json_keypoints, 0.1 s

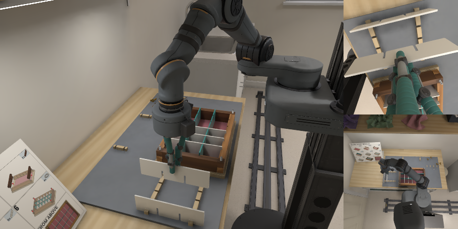R 396 394 161, 0 0 -100, 87 50 0, 8. Base. Camera 206 933 671, 29 -82 -50, -95 -31 -3
{"arm": {"points": [395.6, 394.2, 280.9, 383.6, 387.1, 160.9, 408.2, 401.3, 160.9]}, "base": [0.0, 0.0, 0.000]}

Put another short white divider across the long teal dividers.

{"arm": {"points": [395.5, 342.4, 287.9, 386.8, 337.1, 167.9, 404.1, 347.2, 167.9]}, "base": [0.1, 0.0, 0.000]}
